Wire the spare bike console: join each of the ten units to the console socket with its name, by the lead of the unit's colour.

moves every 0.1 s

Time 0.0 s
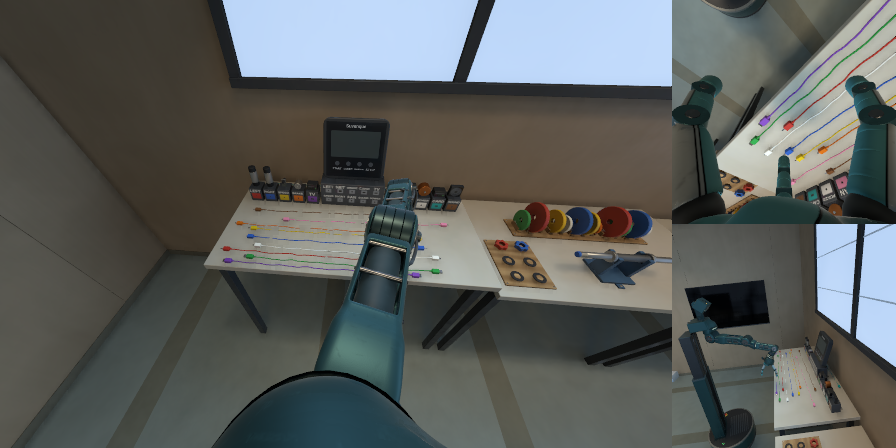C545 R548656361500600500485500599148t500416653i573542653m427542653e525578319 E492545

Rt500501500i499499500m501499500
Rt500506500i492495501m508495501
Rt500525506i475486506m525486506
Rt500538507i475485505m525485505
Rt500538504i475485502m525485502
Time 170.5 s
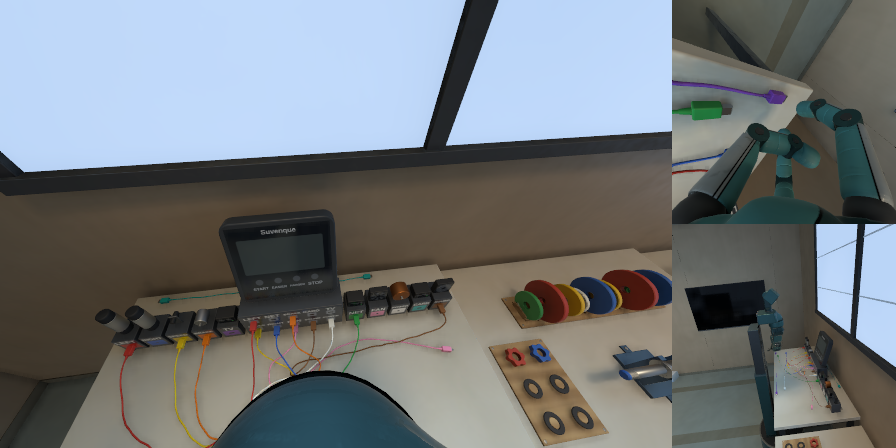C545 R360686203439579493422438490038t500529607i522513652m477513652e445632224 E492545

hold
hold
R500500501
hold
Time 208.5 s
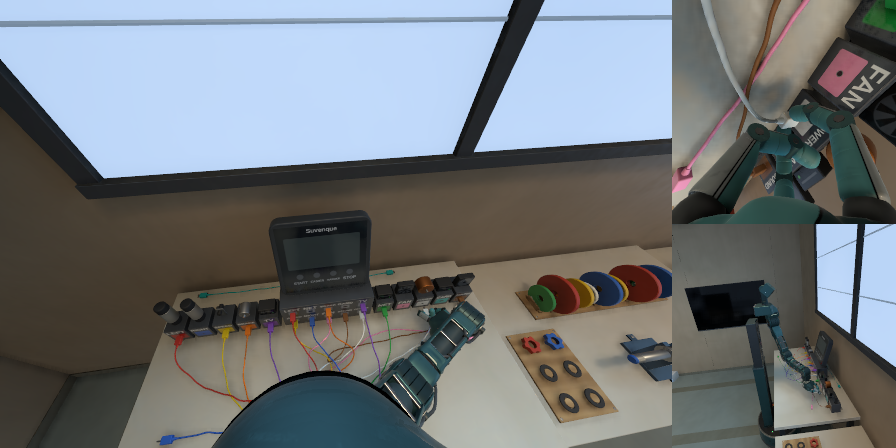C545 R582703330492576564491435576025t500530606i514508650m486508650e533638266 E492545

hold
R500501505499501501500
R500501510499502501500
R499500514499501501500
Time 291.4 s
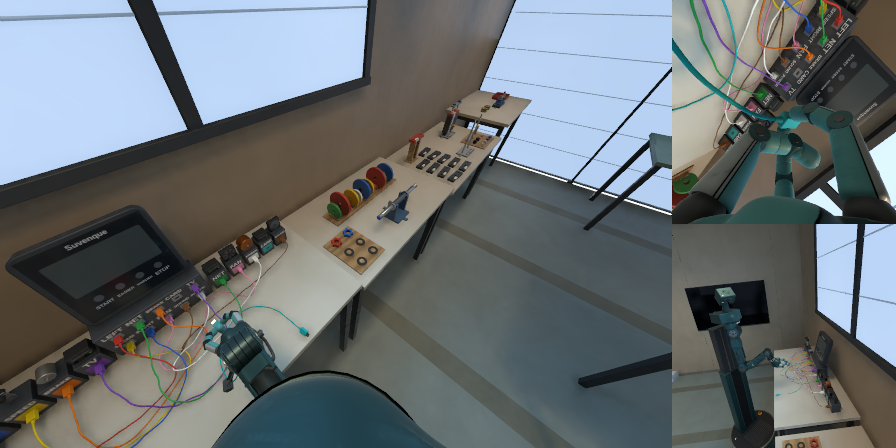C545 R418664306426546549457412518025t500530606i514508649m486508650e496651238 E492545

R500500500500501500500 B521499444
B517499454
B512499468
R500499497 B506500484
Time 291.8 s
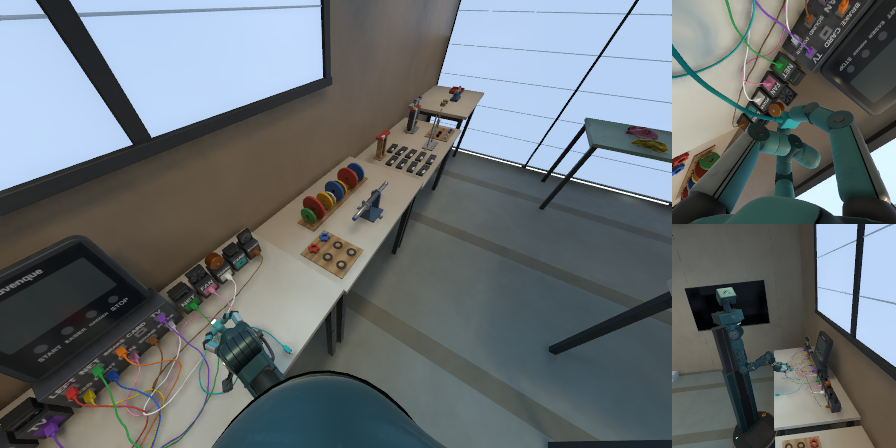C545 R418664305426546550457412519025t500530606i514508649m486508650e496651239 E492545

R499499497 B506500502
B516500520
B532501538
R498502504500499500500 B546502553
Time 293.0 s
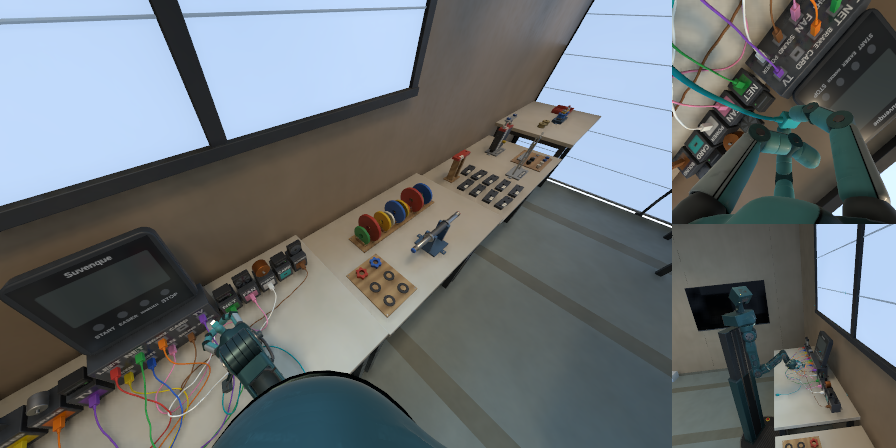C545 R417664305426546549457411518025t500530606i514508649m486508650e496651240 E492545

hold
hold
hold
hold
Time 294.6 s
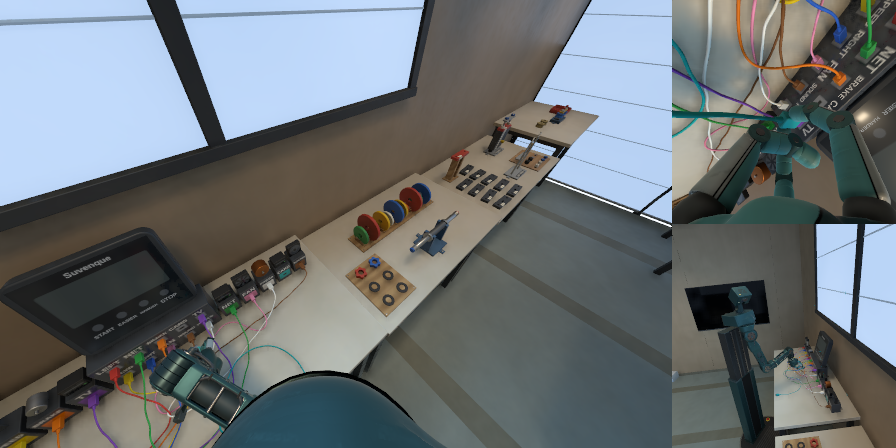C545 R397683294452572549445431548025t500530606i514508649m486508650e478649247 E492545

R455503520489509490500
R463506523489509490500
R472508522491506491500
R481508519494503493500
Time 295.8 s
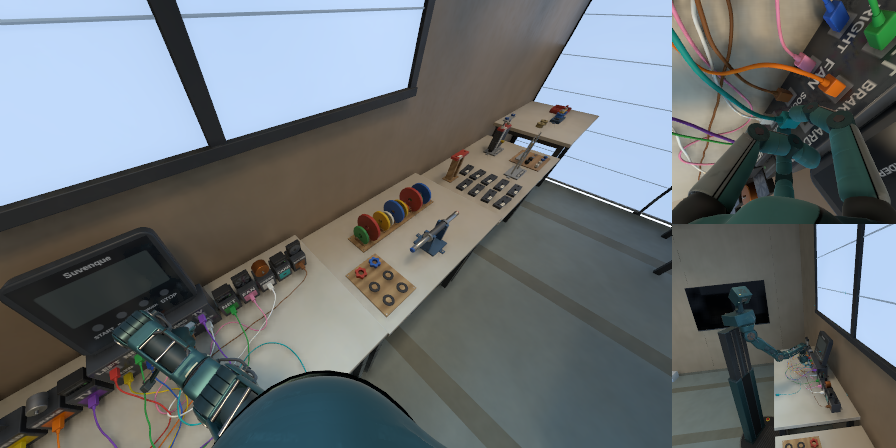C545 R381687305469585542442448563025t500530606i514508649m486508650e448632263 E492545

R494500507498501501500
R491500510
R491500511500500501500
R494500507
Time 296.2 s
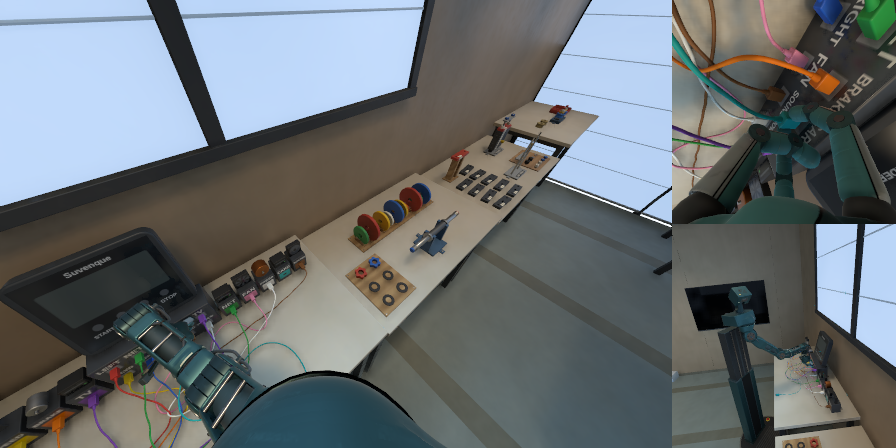C545 R378688309468586541443449564025t500530606i514508649m486508649e445628266 E492545

hold
hold
hold
hold
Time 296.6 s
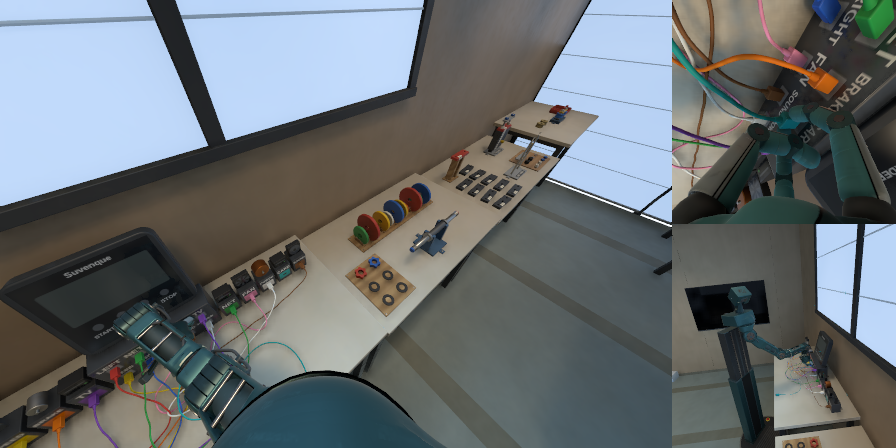C545 R378687309468586541444448564025t500530606i514508649m486508649e444627267 E492545

hold
hold
R494501507498500502500
R492501510498500503500
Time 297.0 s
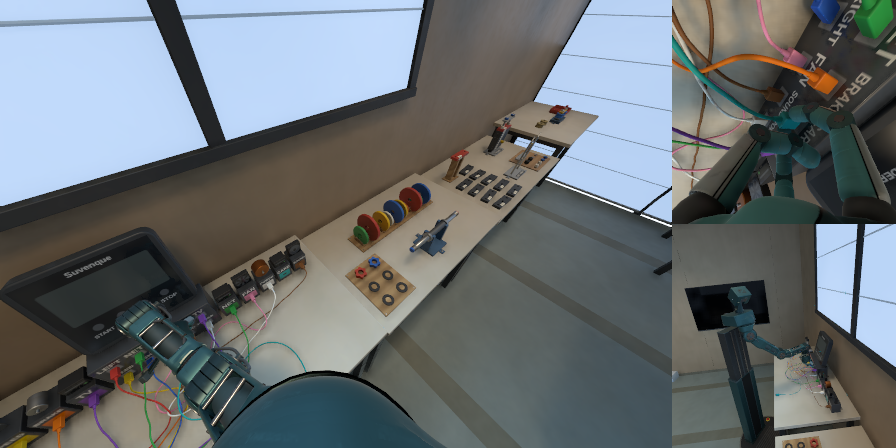C545 R377688310468586539444449566025t500530606i514508649m486508649e444627268 E492545

R491500510502500500500
R491500510505500496500
R492501509501500499500
R493500508497500505500
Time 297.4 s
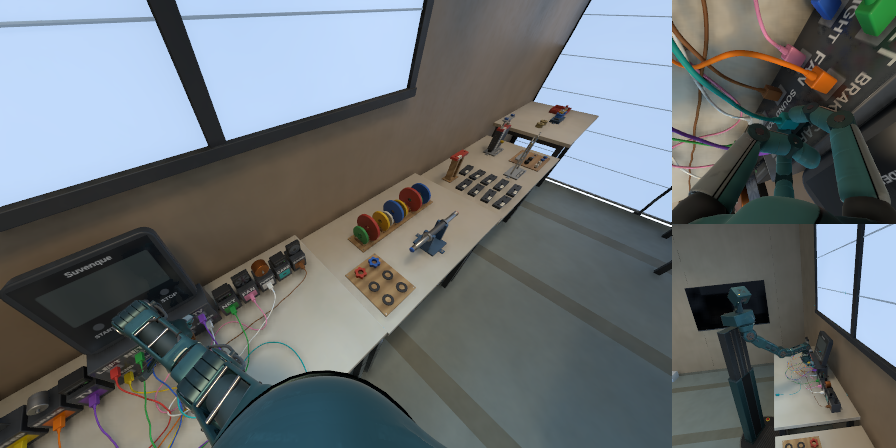C545 R376688311469586540443449565025t500530606i513508649m485508649e441625269 E492545

R493500508500500502500
R493500508504500497500
R495500505503500498500
R497500503500500502500
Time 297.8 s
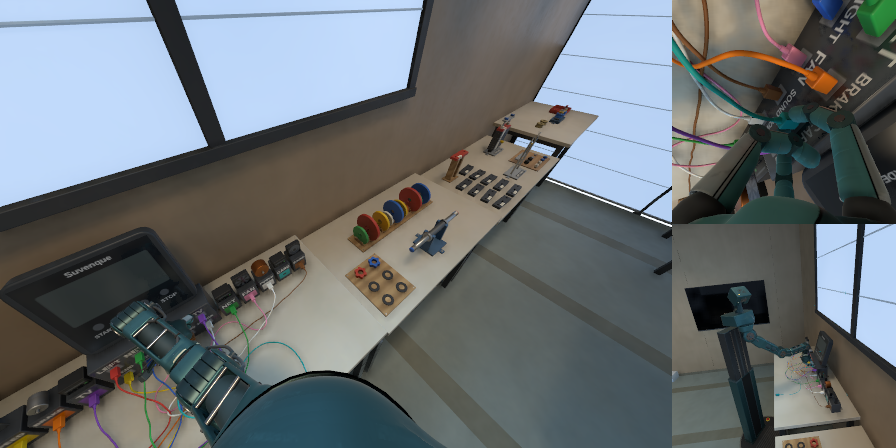C545 R377688311470586542442449564025t500530607i514508649m485508649e441625268 E492545

R497500503499500503500
hold
hold
Ri497499497m503498497
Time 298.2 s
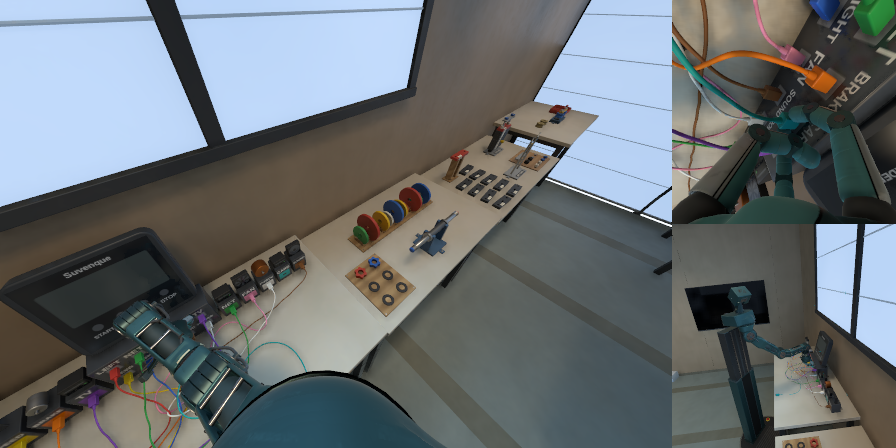C545 R377688310468586541443448564025t500530606i514508649m485508649e443626268 E492545

Ri510506498m490506498
Rm490506497
R498499503i510506497m490506497
Ri514508500m487508500
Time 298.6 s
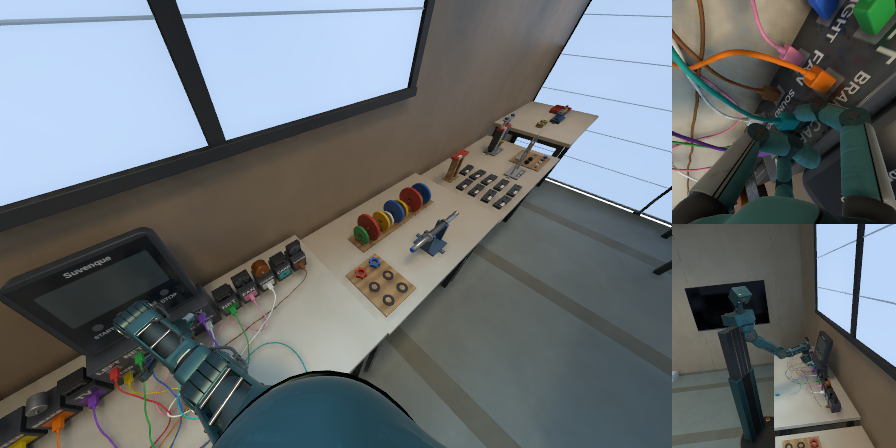C545 R377688311468586541443448564036t500530606i521512645m479512644e443626267 E492545

Ri515509502m483510503
Ri514508506m484509506
Ri504502505m493504505
Ri494496504m502499504
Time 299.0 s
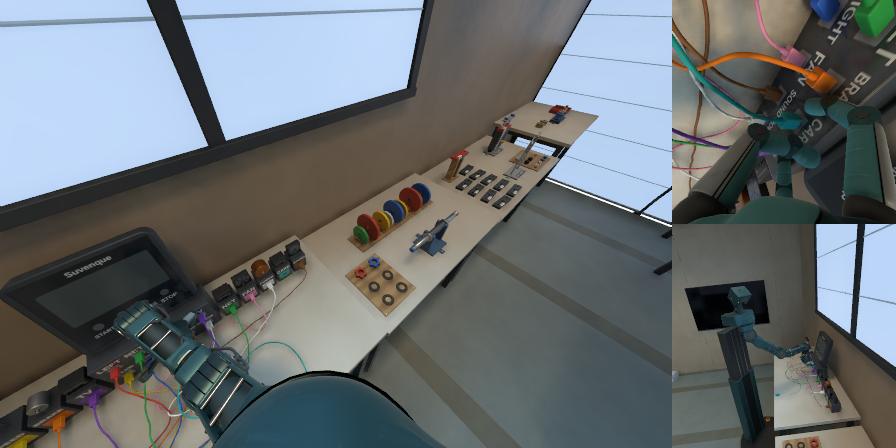C545 R377688311468585541444448564051t500530607i531518649m469518648e443626268 E492545

Ri490494503m510494503
hold
Ri494496495m507496497
R499499500500500500500i500500495m503498495
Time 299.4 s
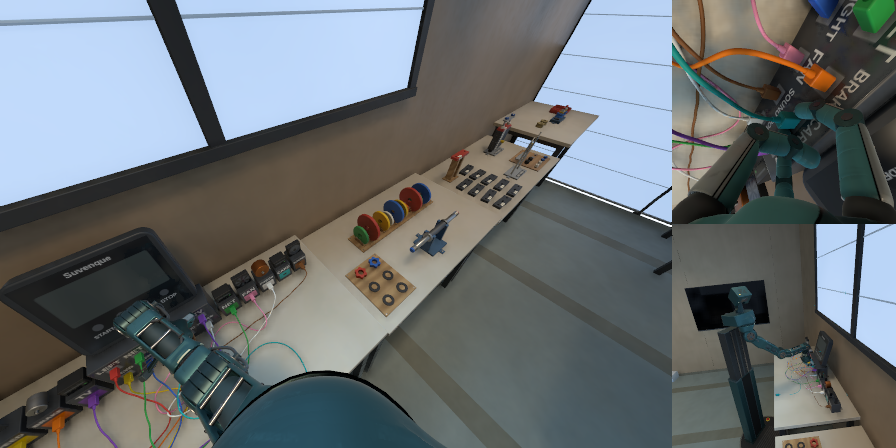C545 R377687311468585541444448564033t500530606i520511648m480511648e443626267 E492545

R507492489500503500500i505503496m497502496
R517486478500507501500i507504497m495503497
R519486476501511504500i503502502m497502503
R516489479502514506500i498499505m500500505
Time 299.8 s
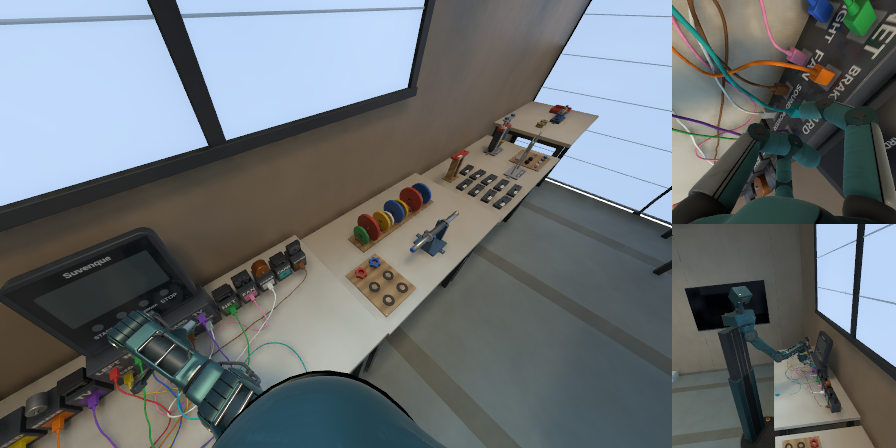C545 R383682303470584546454445570041t500530607i525515647m476514647e450633262 E492545

R513491482502516507500i495497504m503498504
R512493485501517506500i497498504m502499504
R513495486500517505500
R514497486500517504500i500500502
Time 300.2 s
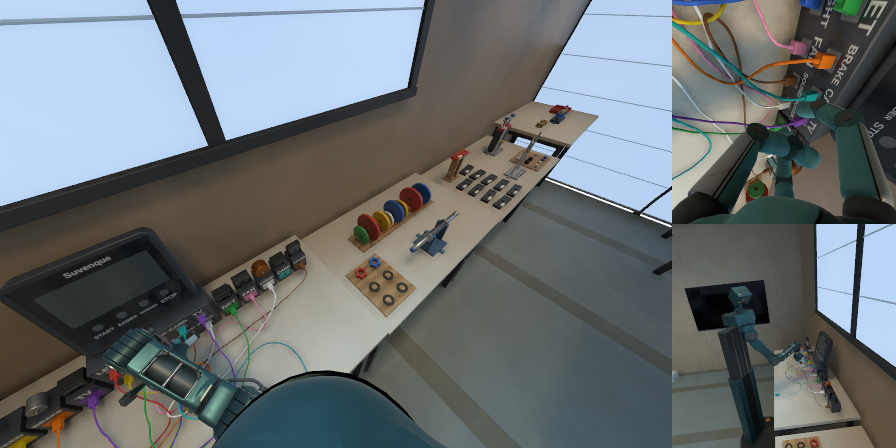C545 R389679296476581554478441578037t500530606i522513652m478513652e457639255 E492545

R517499488499518502500
R518501490498518501500
R519504491498518500500
R519506493498518498500
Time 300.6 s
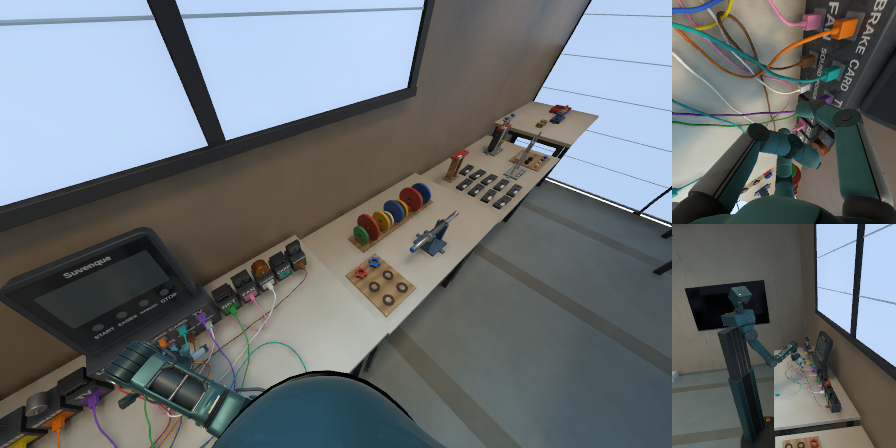C545 R397680292490582557500443582037t500530606i522513652m478513652e461642252 E492545

R518507495498518497500
R518508495498518496500
R518509496498517495500
R518509497498517495500
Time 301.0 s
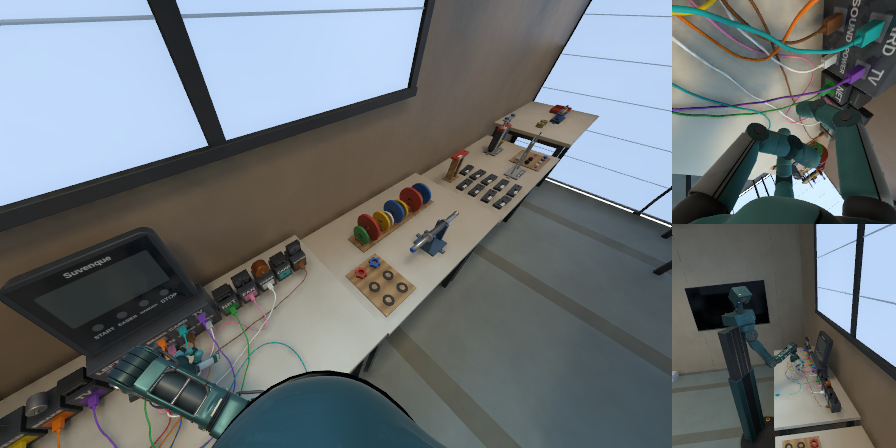C545 R405684290510583554518445581037t500530607i522513652m478513652e463643251 E492545

R518509497499518496500
R519508497499518497500
R519507498500518498500
R519507498500518499500
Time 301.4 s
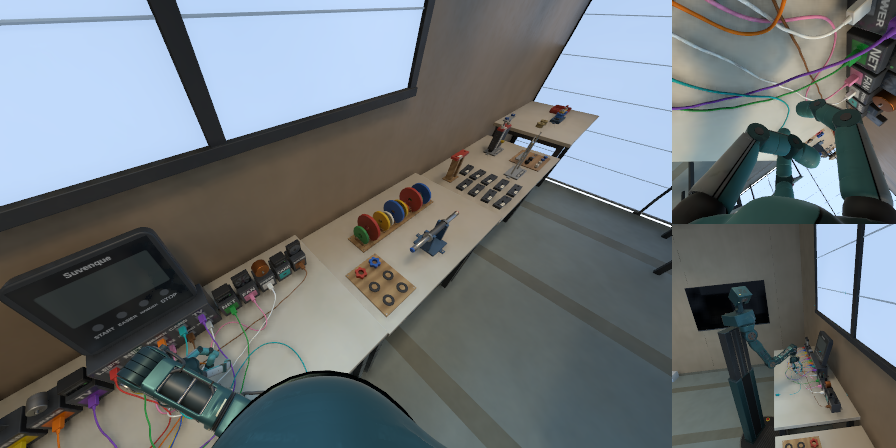C545 R414687289527583548538444574037t500530606i522513652m478513652e465644251 E492545

R520507497501518500500
R521506498501518500500
R521504498501518500500
R521503498501518500500
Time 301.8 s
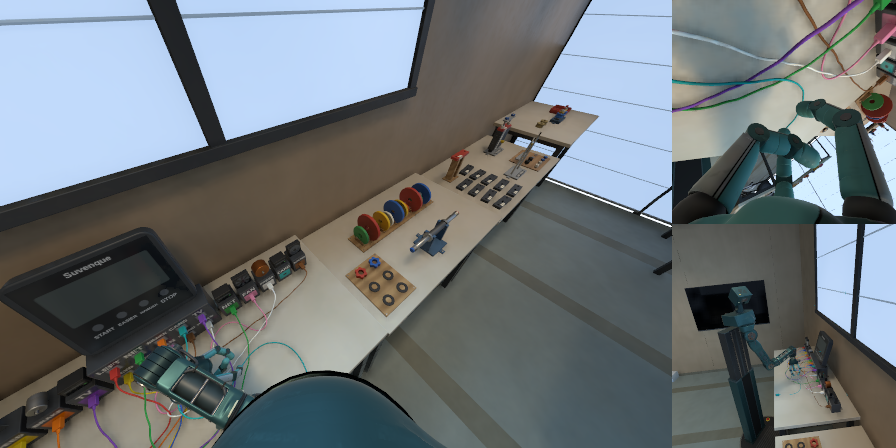C545 R423690287539583540556444561037t500530607i522513652m478513652e469646250 E492545

R520503498501518499500
R521503498500518499500
R521502499500518499500
R522501498501518499500
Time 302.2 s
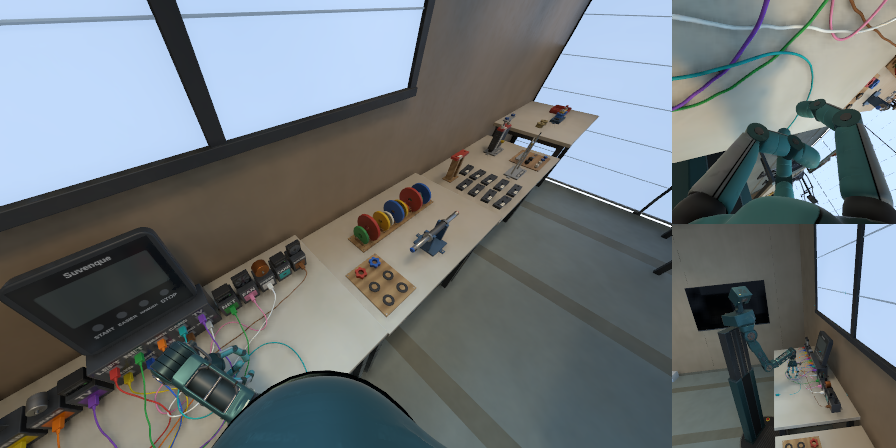C545 R433691286550582528570443543037t500530606i522513652m478513652e474647250 E492545

R522500498501518499500
R522500499501518500500
R522501499500518500500
R522501499500518499500
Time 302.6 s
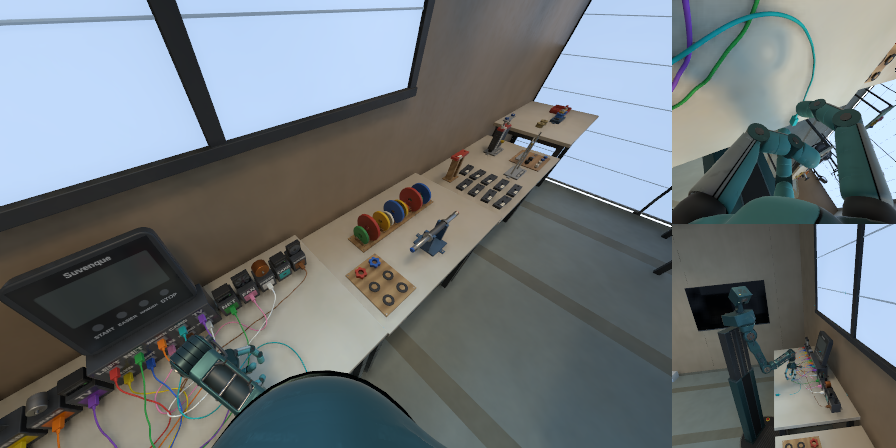C545 R442691285556582514579442522037t500530607i522513652m478513652e479649249 E492545

R522501499500518498500
R522502499501518499500
R522503498501518499500
R523503498500518499500
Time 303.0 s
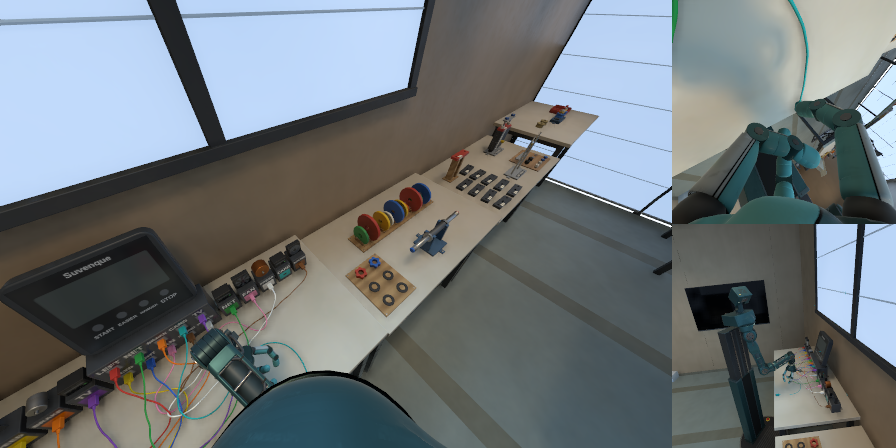C545 R452692284559581499581441500037t500530606i522513652m478513652e484650248 E492545

R523503499500518499500
R523503499500518499500
R523503499500517499500
R523503499500518499500
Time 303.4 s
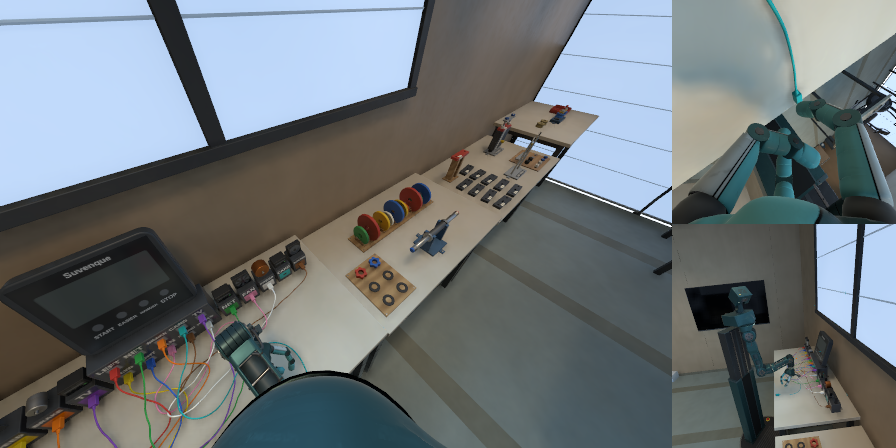C545 R462693283557580483577440479037t500530606i522513652m478513652e489651246 E492545

R524504499500518499500
R524504499500518499500
R524504498500518498500
R523505498500517498500
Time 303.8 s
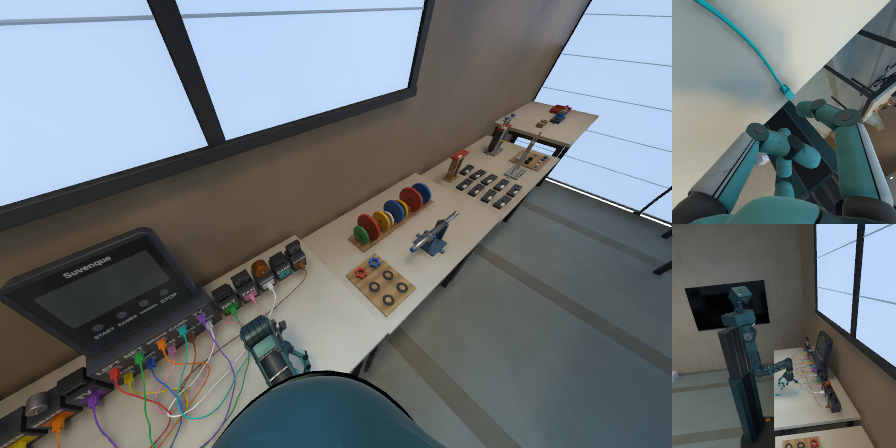C545 R472695282552579467567439459037t500530607i522513652m478513652e494651243 E492545

R524505498500516499500
R524504498500515499500
R516503498500509499500
hold
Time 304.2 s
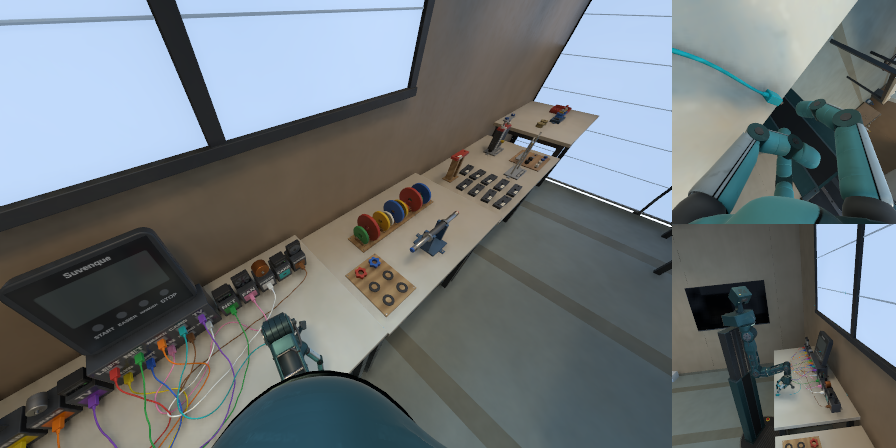C545 R480697281546579458559438448037t500530606i522513652m478513652e496651240 E492545

R500500500500500500500
hold
R500501500
R501511500501503500500
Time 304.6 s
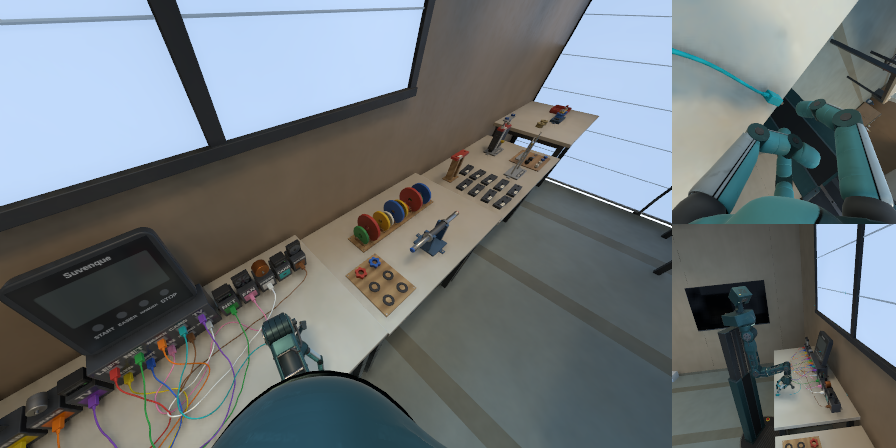C545 R480697281545579458559438447037t500530607i522513652m478513652e497651239 E492545

R501521499501507500500
R501523498501508500500
R500521499501506500500
R500517500500504500500
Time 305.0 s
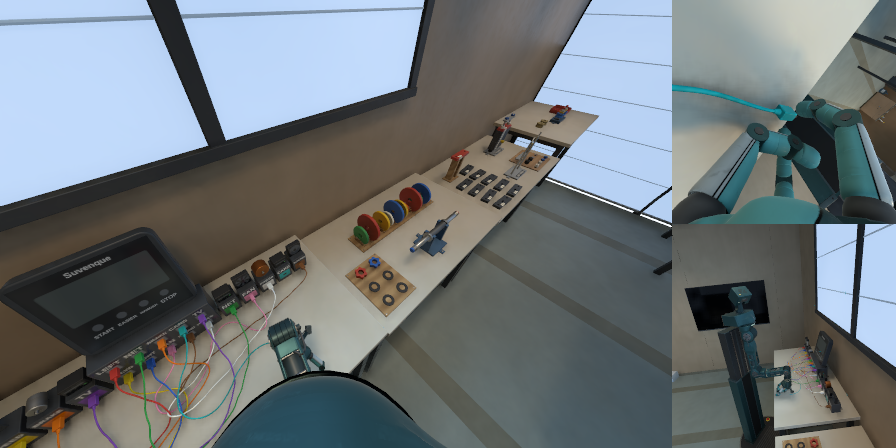C545 R480707281541579455553439441037t500530606i522513652m478513652e497651238 E492545

R500513500
R500507500
hold
hold
Ri491495500m509495500
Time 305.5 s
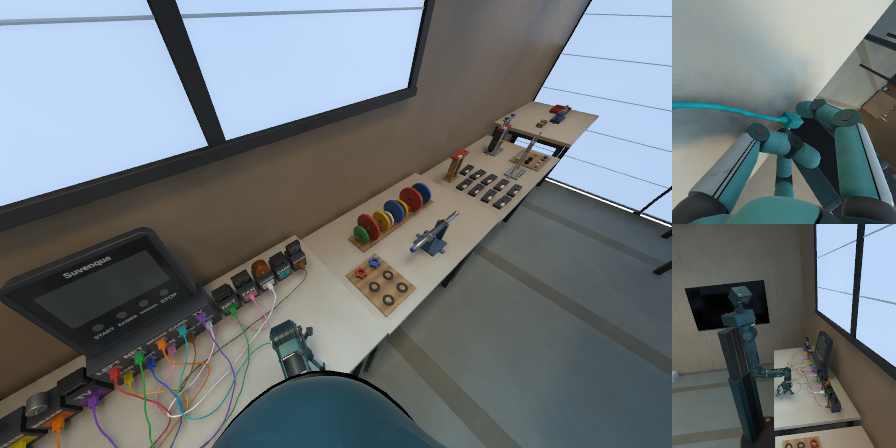C545 R480709281541579454552439441037t500530606i522513652m478513652e497651238 E492545

Ri481489491m519489491
Ri479488488m521488488
Ri479488486m521488486
Ri480489486m520488486
